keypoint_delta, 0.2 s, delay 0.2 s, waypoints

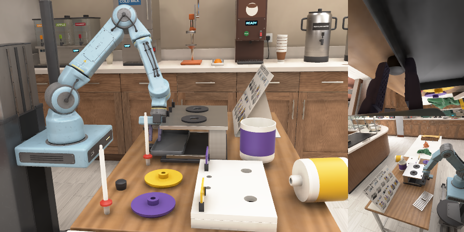R -77 438 1272, -5 94 -34, 99 0 -15, 24. Base. Camera 477, -1 26 96, 100 3 0

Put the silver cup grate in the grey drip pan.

R499499499497502503506501501
